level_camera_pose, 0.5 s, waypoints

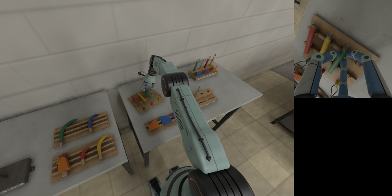R -9 678 656, -28 94 -20, 75 34 57, 17, tips 0 -17 147, 12 10 145, -13 10 145. Base. Camera 720, 0 76 64, 100 0 0
R498670414472594480575534557017t500500500i500500500m500500500 B500500500

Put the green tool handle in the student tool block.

R511653416460592504574530561002t500504498i500497500m499498500
